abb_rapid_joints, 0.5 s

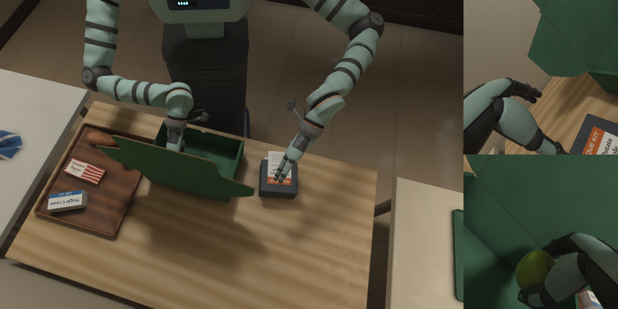R joints 45 27 -59 105 40 -117 122, 491 -83 105, 21 -7 -98, 94 -27 22, 46, tips 13 11 104, 18 69 105, 3 68 105. L joints 43 64 -41 99 79 -47 22, 556 241 194, 22 -14 -97, -82 51 -26, 81, tips 13 10 103, 20 -89 104, 5 -89 105. Torso joints 349. Base. Camera 818 98 903, -39 -1 -92, 2 100 -2
T_ROB_R: MoveAbsJ [45.2,27.5,-58.5,104.6,40.5,-116.7,122.0], vmax, fine, tool0;
T_ROB_R: g_MoveTo 45.6;
T_ROB_R: Set_thumb [13.2,10.6,104.3];
T_ROB_R: Set_index [18.2,69.3,104.9];
T_ROB_R: Set_middle [3.4,68.4,104.6];
T_ROB_L: MoveAbsJ [43.1,63.5,-41.2,99.5,78.5,-47.3,21.8], vmax, fine, tool0;
T_ROB_L: g_MoveTo 80.6;
T_ROB_L: Set_thumb [12.7,10.4,103.3];
T_ROB_L: Set_index [19.9,-88.9,104.3];
T_ROB_L: Set_middle [5.3,-89.5,105.3];
Set_torso [348.7];
Set_base [0.0,0.0,0.0];

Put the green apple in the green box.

T_ROB_R: MoveAbsJ [45.0,26.4,-66.3,93.4,31.3,-102.4,122.7], vmax, fine, tool0;
T_ROB_R: g_MoveTo 30.2;
T_ROB_R: Set_thumb [13.9,23.9,102.6];
T_ROB_R: Set_index [17.8,60.9,104.4];
T_ROB_R: Set_middle [3.5,63.8,104.1];
T_ROB_L: MoveAbsJ [43.1,63.5,-41.2,99.4,78.6,-47.2,21.7], vmax, fine, tool0;
T_ROB_L: Set_thumb [12.7,10.3,103.3];
T_ROB_L: Set_index [20.0,-89.0,104.3];
T_ROB_L: Set_middle [4.9,-89.5,105.3];
Set_base [0.0,0.1,0.0];
